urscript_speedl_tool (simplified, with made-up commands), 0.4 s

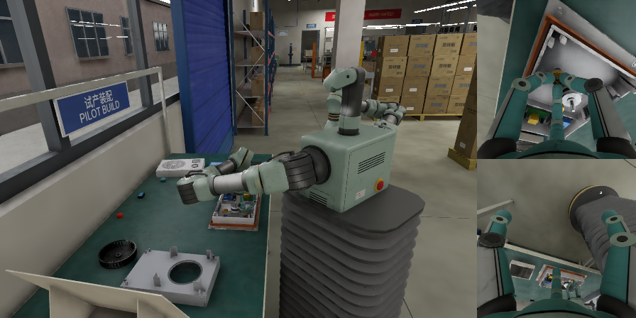R 439 501 1368, -1 100 0, -24 0 -97, 142, tips 0 -82 147, 71 41 146, -71 41 146. L 6 673 1130, 0 100 0, -63 1 -78, 11, tips 0 14 147, 11 -5 146, -12 -5 146. Base. Camera 1545, -1 36 93, 100 3 0

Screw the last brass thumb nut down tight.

right: speedl(in_tool([0.000, 0.000, 0.000, 0.00, 0.00, 0.00]), a=5)
right: rq_move(0)
right: set_thumb([0.000, 0.000, 0.000])
right: set_index([0.000, 0.000, 0.000])
right: set_middle([0.000, 0.000, 0.000])
left: speedl(in_tool([0.001, 0.000, 0.000, -0.01, -0.01, 2.09]), a=5)
left: rq_move(233)
left: set_thumb([0.000, 0.000, 0.000])
left: set_index([0.002, -0.002, 0.000])
left: set_middle([0.001, -0.003, -0.001])
set_base([0.000, 0.000, 0.000])
